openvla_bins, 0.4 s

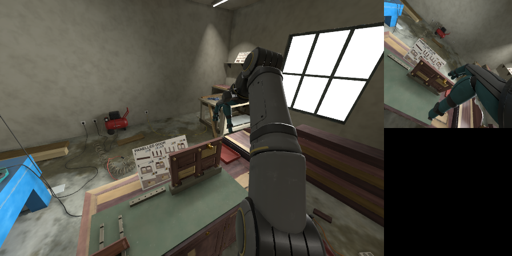R 106 -15 470, 0 89 46, -36 -43 83, 81, tips 13 -10 103, 18 89 104, 3 90 105. Base. Head -21 27. Camera 833, 0 -89 -46

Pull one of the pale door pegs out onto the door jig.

131 128 130 128 128 128 255 128 128 128 128 128 128 128 128 128 165 68 150 128 128
